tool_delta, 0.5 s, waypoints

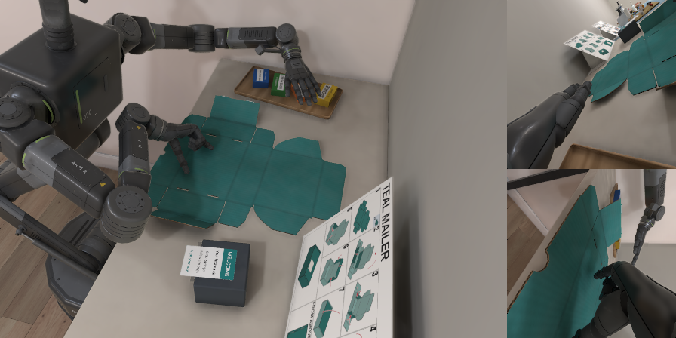R -124 854 886, 60 71 -37, 52 1 85, 72, tips 15 -13 123, 15 105 124, 6 44 75, -10 40 66, -22 39 59. L 173 826 1134, 14 92 -37, -19 39 90, 30, tips 55 -104 74, 26 -144 97, 4 -154 102, -18 -145 98, -40 -123 85. Base. Camera 1674, 3 71 70, 100 -4 0

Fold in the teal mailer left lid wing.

R514500512501500501500t500500500i500500500m500500500r500500500l500499499 L511508583501505495501t500500501i500500500m500500500r500500500l500500500 B500500500
